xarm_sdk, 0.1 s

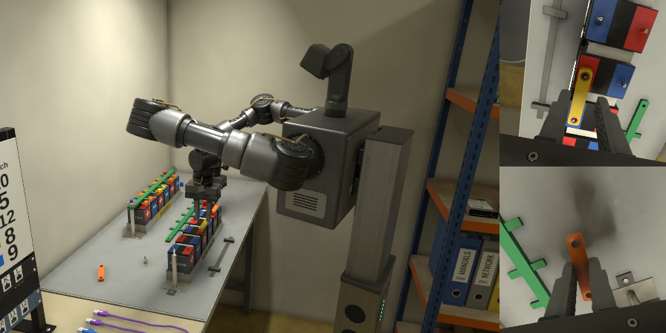R 582 -138 57, 1 0 -100, -99 -16 -1, 15. L 420 137 145, 0 0 -100, 94 34 0, 28. Base. Camera -294 1071 749, 47 -82 -33, -86 -52 5
right.set_servo_cartesian([581.9, -137.7, 56.9, -179.5, 0.1, -80.9])
right.set_gripper_position(117)
left.set_servo_cartesian([419.9, 137.1, 144.8, 179.9, 0.0, 109.9])
left.set_gripper_position(218)
base.move(0.0, 0.0, 0.0)

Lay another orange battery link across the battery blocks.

right.set_servo_cartesian([563.9, -96.3, 113.7, -180.0, 0.0, -78.9])
right.set_gripper_position(75)
left.set_servo_cartesian([410.5, 184.4, 157.7, 179.9, 0.1, 109.9])
